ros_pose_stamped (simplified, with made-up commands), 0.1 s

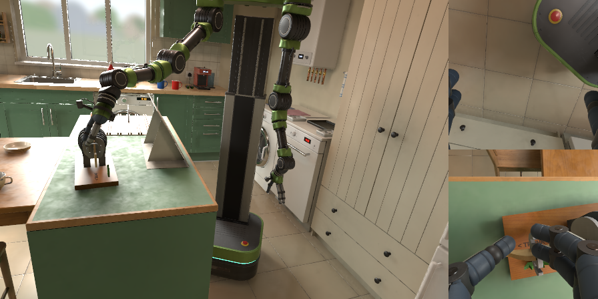R 801 -451 1062, 14 -41 -90, -83 -54 12, 16, tips 0 -17 145, 12 16 147, -12 16 147. L 145 266 628, 8 5 -100, -82 -56 -10, 126, tips 0 75 145, 12 -74 147, -12 -74 147. Base. Camera 1662 183 1427, -93 -15 -34, -19 98 9
right_pose: {position: {x: 0.8012, y: -0.4506, z: 1.0623}, orientation: {x: 0.862, y: -0.455, z: 0.162, w: 0.153}}
right_gripper: {position: 0.0159}
right_thumb: {thumb_x: 0.0000, thumb_y: -0.0170, thumb_z: 0.1454}
right_index: {index_x: 0.0115, index_y: 0.0162, index_z: 0.1467}
right_middle: {middle_x: -0.0115, middle_y: 0.0156, middle_z: 0.1465}
left_pose: {position: {x: 0.1448, y: 0.2657, z: 0.6283}, orientation: {x: -0.884, y: 0.466, z: -0.022, w: 0.043}}
left_gripper: {position: 0.1261}
left_thumb: {thumb_x: 0.0000, thumb_y: 0.0752, thumb_z: 0.1454}
left_index: {index_x: 0.0115, index_y: -0.0741, index_z: 0.1465}
left_middle: {middle_x: -0.0115, middle_y: -0.0741, middle_z: 0.1465}
base: {forward: 0.0000, left: 0.0000, turn_left: 0.000}

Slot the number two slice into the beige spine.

right_pose: {position: {x: 0.7985, y: -0.4518, z: 1.0783}, orientation: {x: 0.861, y: -0.457, z: 0.161, w: 0.153}}
right_gripper: {position: 0.0162}
right_thumb: {thumb_x: 0.0000, thumb_y: -0.0175, thumb_z: 0.1451}
right_index: {index_x: 0.0115, index_y: 0.0171, index_z: 0.1468}
right_middle: {middle_x: -0.0115, middle_y: 0.0163, middle_z: 0.1462}
left_pose: {position: {x: 0.1448, y: 0.2657, z: 0.6284}, orientation: {x: -0.884, y: 0.466, z: -0.022, w: 0.043}}
base: {forward: 0.0001, left: 0.0001, turn_left: 0.000}
